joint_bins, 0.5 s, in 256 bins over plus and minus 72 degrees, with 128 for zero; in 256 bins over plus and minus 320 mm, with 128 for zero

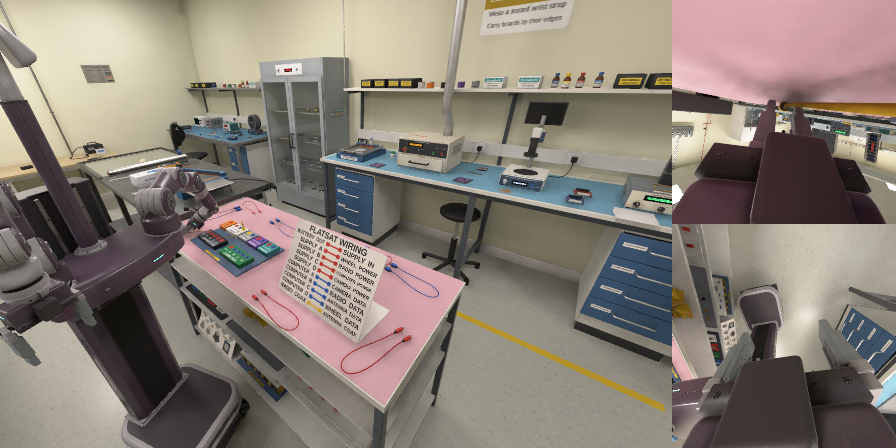R joints 19 -7 19 123 0 45 -19, 308 -273 298, 0 0 -100, 0 -100 0, 94. L joints 116 77 25 46 115 -65 143, -304 521 18, -70 -44 -57, 53 -85 1, 24. Torso joints 820. Base. Camera 1013 -444 773, -33 82 -47, 93 36 -3

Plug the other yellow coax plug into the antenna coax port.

128 128 128 128 128 128 128 255 128 126 129 130 128 128 128 0 128 128 128 128
